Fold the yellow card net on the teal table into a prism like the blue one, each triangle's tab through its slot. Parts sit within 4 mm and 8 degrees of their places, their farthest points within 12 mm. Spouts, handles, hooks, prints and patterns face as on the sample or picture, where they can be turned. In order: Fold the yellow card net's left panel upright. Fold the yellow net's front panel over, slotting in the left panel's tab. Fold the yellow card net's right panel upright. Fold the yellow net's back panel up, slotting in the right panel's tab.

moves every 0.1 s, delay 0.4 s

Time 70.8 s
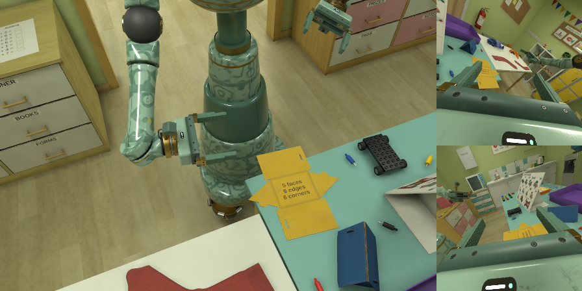C551 R496663386598506517517504402110e446616435 L565658463462507408414460532110e580609571

hold
L500499500
R500499500
Re498507505 Le502503503
Re497511508
Re497513509 Le503506505
Re497513509 Le504506505
Re496515510 L500499500e504507506
Re496517510 Le505508507
Re495518510 Le506509507
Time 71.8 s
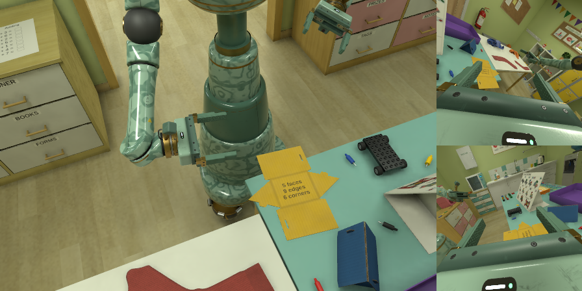C551 R496663386598506517517504402110e446618437 L565658463462507408414460532110e580610572

Re494520509 Le506510507
R500499500e494521509 Le506511508
Re494522509 L500499500e507512507
R500499499e494522508 Le508511507
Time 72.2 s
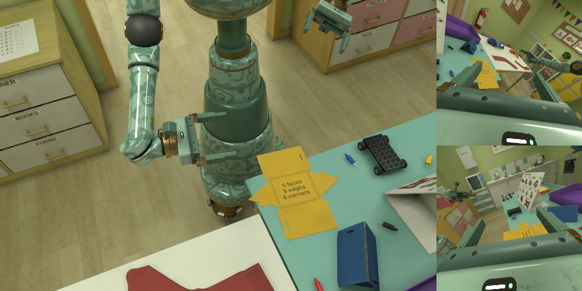C551 R496663387598506517517504402110e445625441 L565657463462507408414460532110e582613574

Re494522506 Le508512507
Re493522506 Le508512506
Re493521506 L501499500e509512506
Re494521505 Le509511505
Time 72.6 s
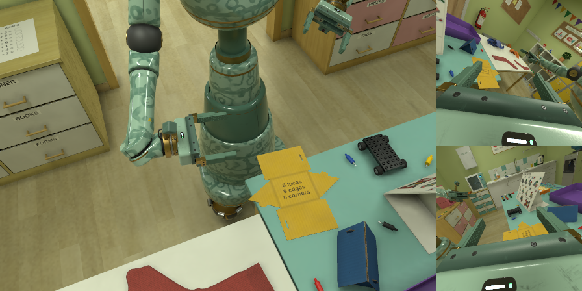C551 R496662387598506517517504402110e442633445 L565657463462507408414460532110e585618577

R500500500e494520504 Le509511505
Re494520503 Le508511504
Re494520502 Le508511504
Re494519501 Le509511503
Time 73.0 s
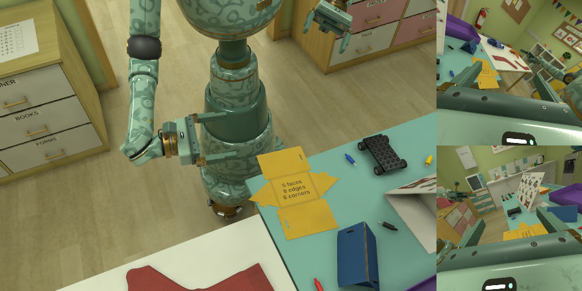C551 R496662386598506517517504402110e439643448 L565657463462507408414460532110e589623580

Re494519501 Le509511503
Re495519500 Le509511502
R500500499e495519500 L500500500e509511502
Re495519499 Le509511502
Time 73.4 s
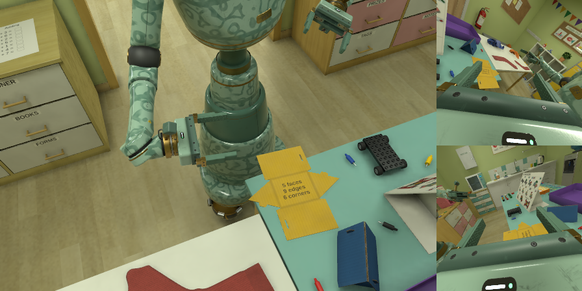C551 R496662387598506517517505402110e437652449 L565657463462507408414459532110e593628581

Re495516499 Le508509501
Re496513499 Le506508501
R500500500e497511499 L500500500e504507501
Re498509500 Le504506500
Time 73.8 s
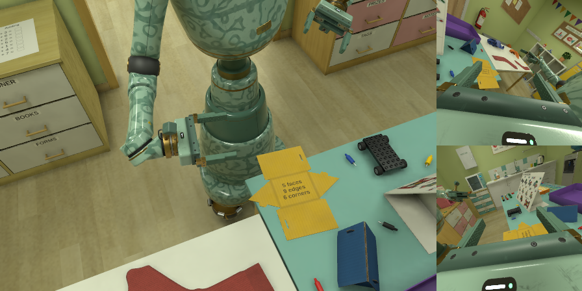C551 R496662387598506517517505402110e435660449 L565657463462507408414459532110e597632582

Re498507500 Le503504500
L500501500
Re499504500 Le501503500
hold
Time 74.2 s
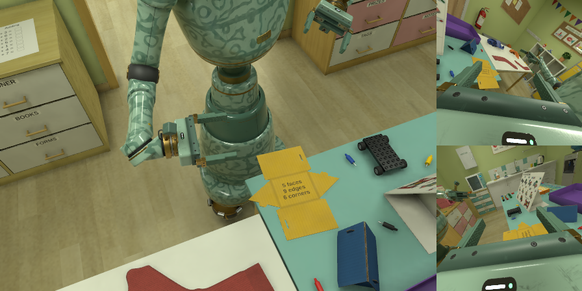C551 R496663386598506517517505402110e433666448 L565657463462507408414460532110e600636583

hold
hold
hold
B500500498
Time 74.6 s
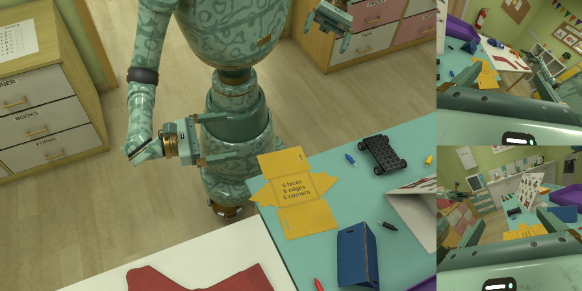C551 R496662386598506517517505402110e432668448 L565658463462507408414460532110e601637583

B502500489
L500500500 B505499474
B507498459
B509498446
B511497437
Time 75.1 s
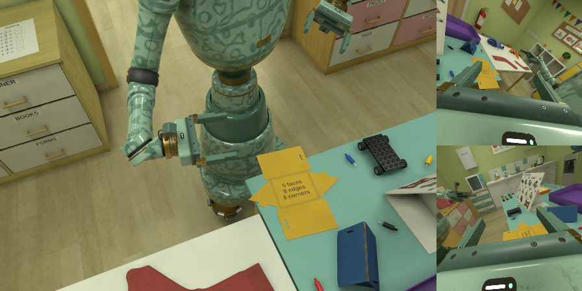C551 R496662387598506517517505402110e432668448 L565658463462507408415460533110e601637582

B512497430
B512497428
B512497428
B512497433
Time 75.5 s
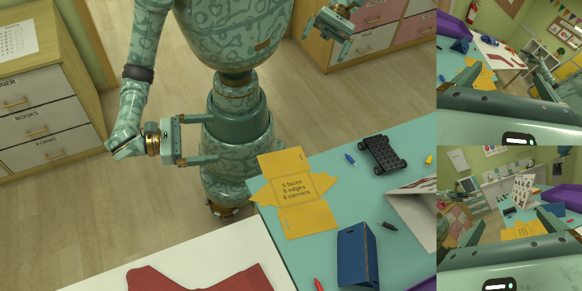C551 R484663385600506506506505400110e427668453 L561658453452507413419460542110e610637568

B511498440
B509498450
B506498463
B503499478
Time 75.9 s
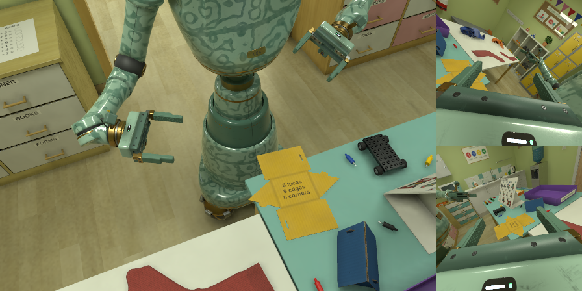C551 R461663386599506485485505401110e420668465 L550658437434507425429460558110e623637538

hold
hold
hold
hold
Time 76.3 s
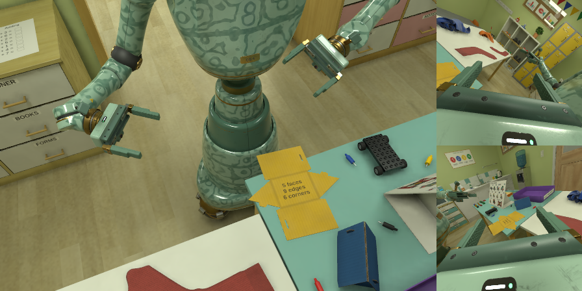C551 R445663390595506470470505405110e416668474 L541658426424507436439459568110e628637516

hold
hold
hold
Re494497502
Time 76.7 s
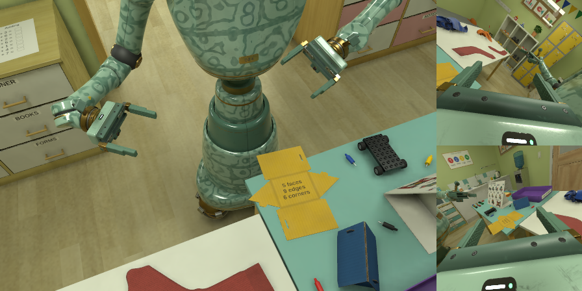C551 R443663390595506469469505405110e416668475 L540658426423507437440460569110e628637514

Re478489507
Re464481510
Re459475509
R500499500e459472506
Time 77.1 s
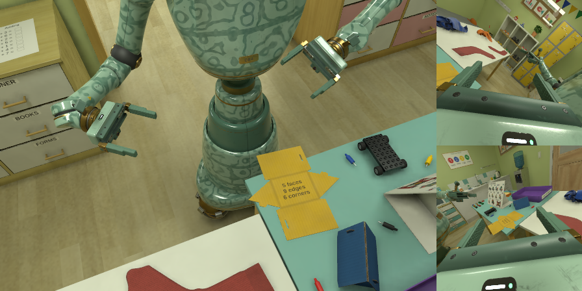C551 R443663390595506469469505405110e416668475 L540658426423507437440460569110e628637514

R500499500499500500500e461470502
Re463467498
Re466465494
R500500500500500500460e472468492 L500500500500500500460
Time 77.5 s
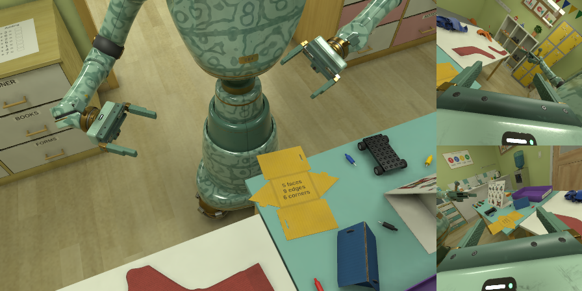C551 R443663390595506469469505405110e403661479 L540658426423507437440460569110e628637514

R505501499499502499460e489487496 L500501499500500499460
R513502497497504497460e509511503 L501501497501501498460
R527503492494507494460e533536509 L502503495501503495460
R539506487493510493460e549547509 L503505492501504493460
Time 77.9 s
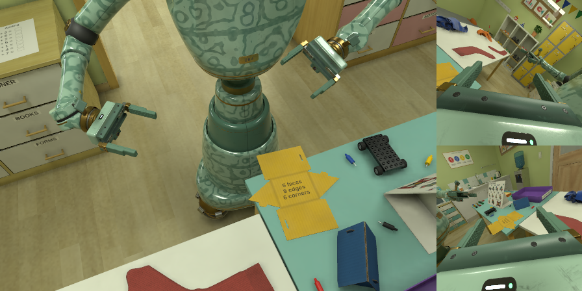C551 R443663390595506469469504405110e387647479 L540658426423507437440460569110e628637514

R546508481493513493460 L503506489502504493467
R548509476494515494470 L504506489502504492500
R547510472496515495500 L504507489502504491500
R545512471498515497500 L504507490502504492500
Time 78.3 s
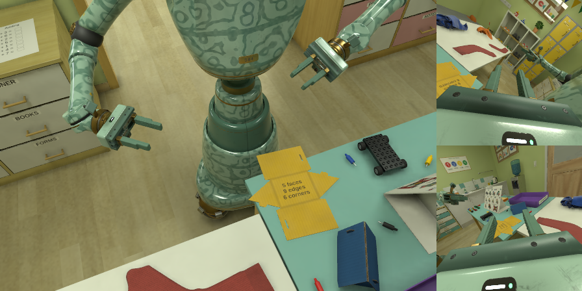C551 R451664388592498462462501407041e390650479 L540659424422511439440462570022e630635510

R545515469499517498500 L503506489502504492500
R543517469500518498500 L504507489502504492500
R542520473501518498500 L504507489502505491500
R538523478502518499500 L504507490502505491500
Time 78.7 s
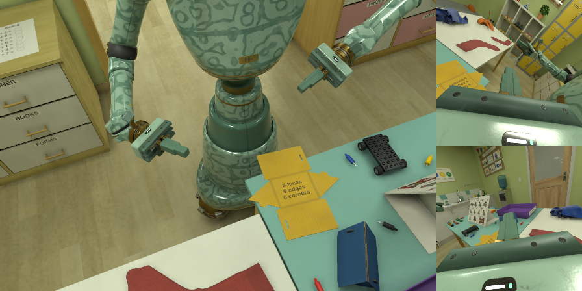C551 R471668376582487445444498417000e412666479 L541662419420522444440468573000e636628498

R531524486506517502500 L504507490501505492500
R523524494510515505500e520500506 L504508491501505492500
R514519499511511507500e482501497 L502507492502504493500
R509511500510507507500e443498476 L502506492502504494500
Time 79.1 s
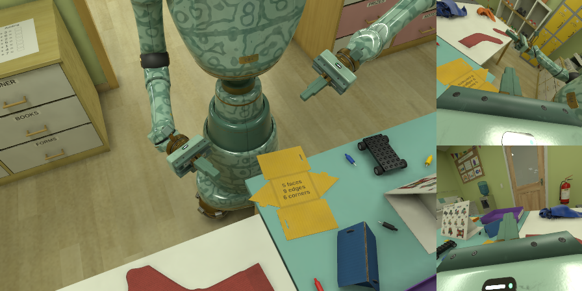C551 R489675363565484426425500434000e437674475 L543665414420533449441473576000e638620485

R505508501510506506500e422490451 L502506492501504494500
R501515503513507508500e434483445 L503508491501504493500
R500518505515507510500e463484455 L504509491502505492500
R502518506517506510500 L504510490502505492500
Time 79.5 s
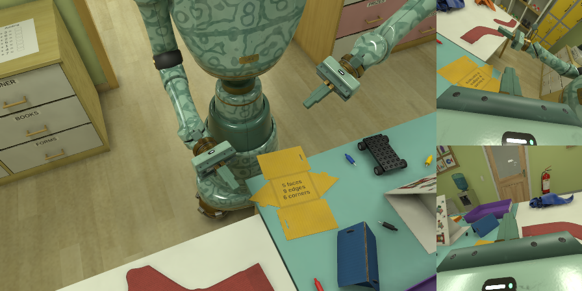C551 R498683360550499414414502450000e447674475 L544668410421542455443478579000e638612475

R503516506517506510500 L504511490501505492500
R503515506517506510500 L504512489501505492500
R502513506516506510500 L504512489501506492500
R502513507516505510500 L504513489501506493500
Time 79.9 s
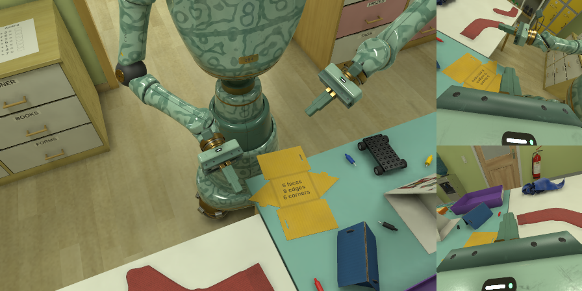C551 R500689361541521411409501458000e422669457 L545671406423551461447482583000e636605466

R501512508517505510500 L504515489501506493500
R501512508517505510500 L504517489501506493500
R501512507516505510500 L504518489501506493500
R500512507516506510500 L504519490501506493500
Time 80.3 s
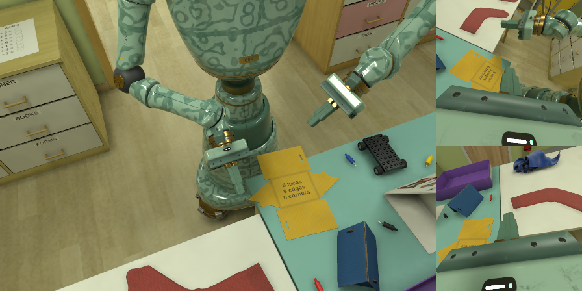C551 R501696364529547417406497466000e422667448 L547677401426559468452487587000e632600456

R499511507517506510500 L504521490500506493500
R499511508517506510500e518493479 L504523490500506493500
R499512508516505510500 L504524490500507493500
R499511508516505510500 L504525491499507494500
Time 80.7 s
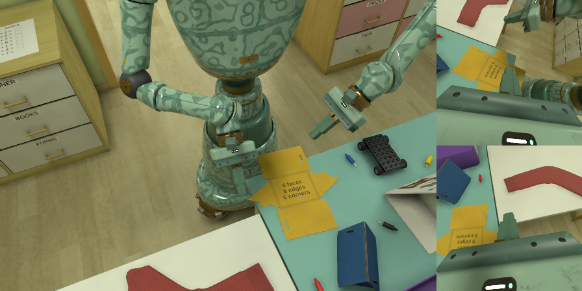C551 R502701367516569430405492471000e428667442 L548684396430567475459491591000e627600448

R499511508516506510500e527497492 L503525493499506495500
R499510508516506510500e531500498 L503526494499505495500
R499511509517505510500e532499499 L502526494499505495500
R499510508516505509500e531496497 L502526495499505496500
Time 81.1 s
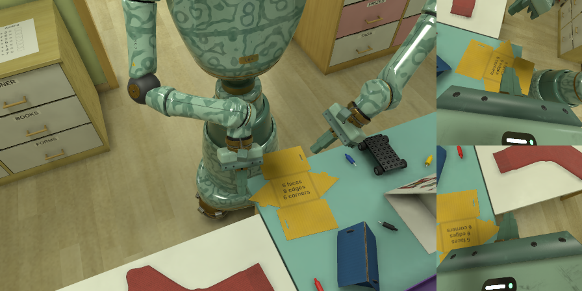C551 R501706370500586448404485475000e436664433 L550694392435574482467495594000e621603441

R499510507516505509500e531493495 L502526496498504497500
R499511507515505509500e529490492 L502525497499502498500
R500513507513505508500e525489491 L501522498499501499500
R501514505507503505500e520495499 L500516499
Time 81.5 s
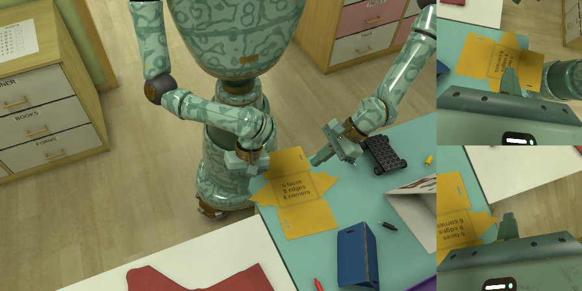C551 R501711374484595472405478478000e448663430 L551706389438578486475498597000e615610437

R501514503e515501507 L500510499
R501509502e508503508 L500504500
hold
hold
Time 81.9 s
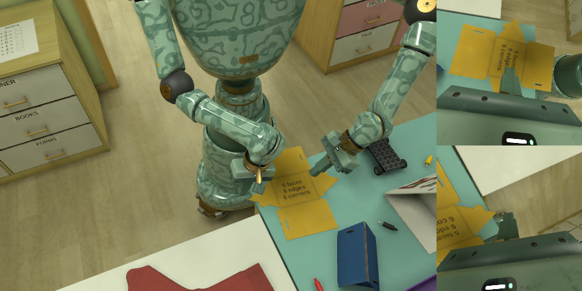C551 R501716376472596493406471480000e460660427 L551716388440579487479500598000e611619437

R500500499500500500500
R500500500
hold
L500499500
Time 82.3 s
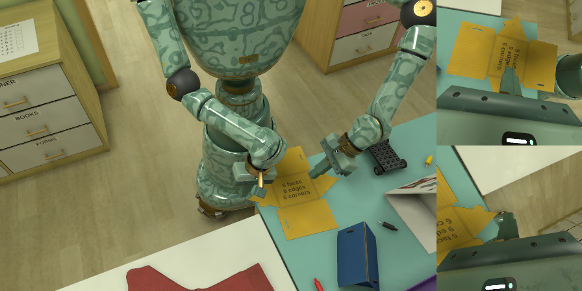C551 R502720376472596494407471480000e464660429 L551718387440579486478500598000e610622437

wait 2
R500500501500500499540
R505504502499499493540 L498504500
R511508503498499486540 L497509500
R514511505498500482536 L496511500
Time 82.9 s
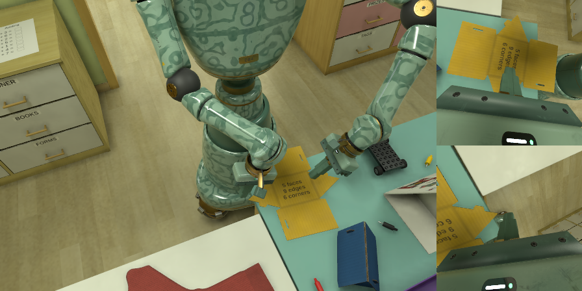C551 R502720376472596494407471480000e464660429 L551718387440579486478500598000e610621437

R514511505498500482500e499514527 L496511500501500500500
R514510505498500482500e502513528 L496511499
R514510505498499482500e503511527 L497511499
R513509504498499482500e502508524 L497511499
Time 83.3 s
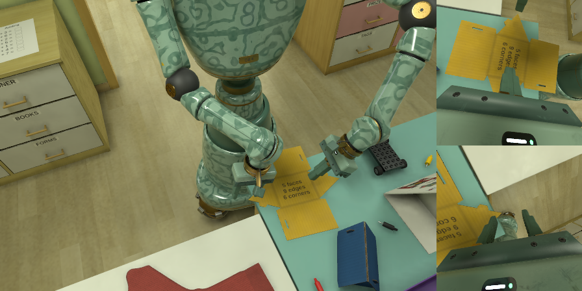C551 R504721377481598492404480479055e463662432 L551720387440579486478500598000e609623437

R513509504497500483500e499507521 L496511500
R510508503494501488500e495506517 L497510500
R508507502492502493500e493506514 L500508500
R506502502494501496500e493504508 L500504500
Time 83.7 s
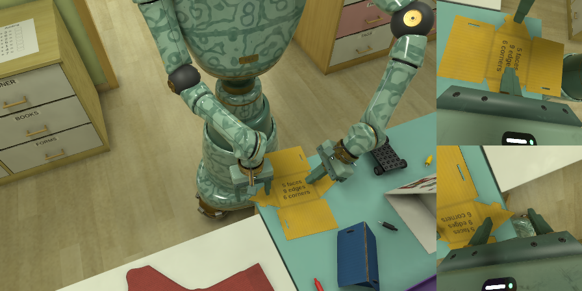C551 R510726378508599489402506479076e463668444 L549724387440579487479499598000e605628437

R505497502496501498500e495503504 L500503500
R504491500496501500500e496502503
R504486500495501501500
R505483501494501502500
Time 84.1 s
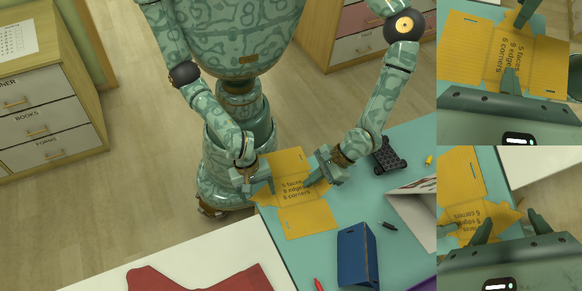C551 R515729379526595480405521479076e462670451 L548729387440579487478499598000e603632437

R507482502493501502500e498501504
R510481502493500502500e499500502
R512482502493500503500e500500500
R515484503492501503500e503500500
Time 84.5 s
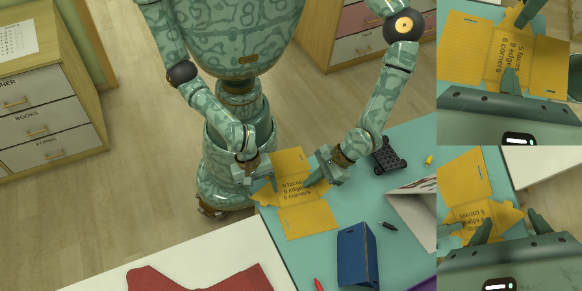C551 R516726379526593474404520479077e460671453 L548729386440579487478499598000e603632437

R516486503492501503500e503499497
R517489502492500503500e504498494
R516493501492500503500e505498496
R509500500490500503500e501500500
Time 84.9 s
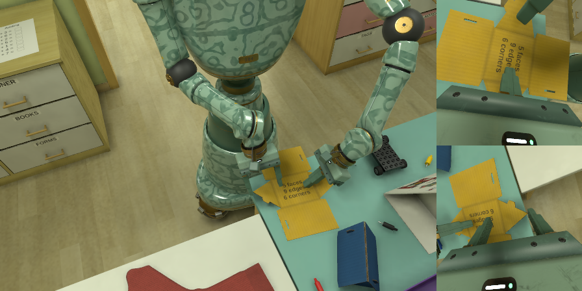C551 R520718380521591463403514478077e460672455 L548729386440579487478499598000e602632437

R502506499489500502468e496502504
R498511499493500501500
R498514500498500500460
R499517500500500500474
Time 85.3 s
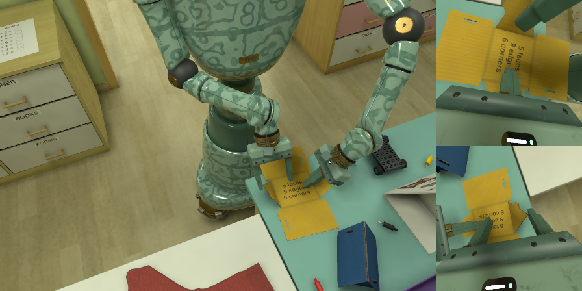C551 R526714381516587453403506478076e462671453 L548729386439579487478499598000e603632437

R500520501500500500493
R500521501
R500519501e499499496
R500514500e497499494
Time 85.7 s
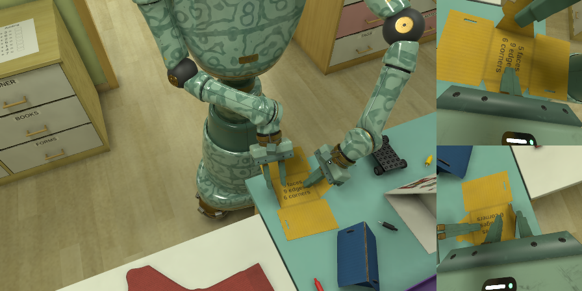C551 R527718381513582444402501478019e461672455 L548729386439579487478499598000e603632437

R500508500
hold
hold
R500500500500500500488
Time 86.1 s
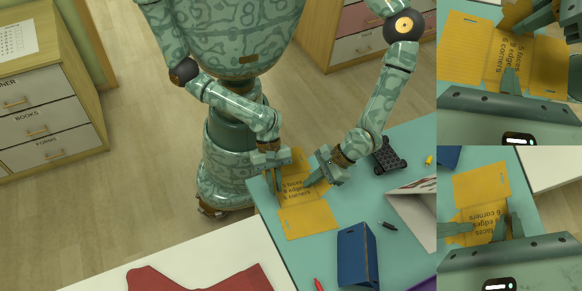C551 R527726381513582444402501479012e461671455 L548729386439579487478499598000e603632437

hold
hold
L500503501
hold
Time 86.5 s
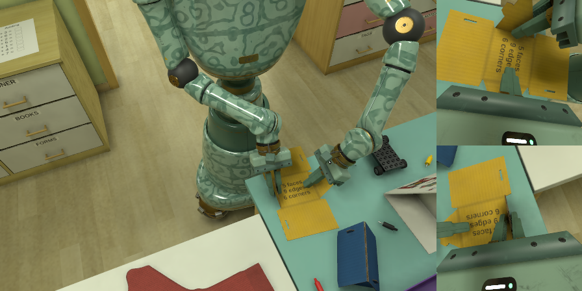C551 R527728381513582444402501479012e461671454 L548729386439579487478499598000e603632437

hold
R499498500496500499500 L504488487
R499496501492500498500 L508474472
R499493503487500497500 L509468462
R500491503483500496500 L508472462
R500491503481500496500 L506472464
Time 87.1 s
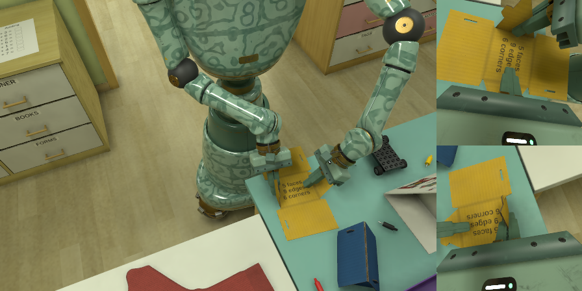C551 R527728381513582444402501479001e461671454 L548729386439578487478499598000e603632437

R500492504481499495500 L504470467500499500500e484486485
R499493505482499495500 L501469475
R499493506482500495500 L499467481
R499493506481500495500 L497468488
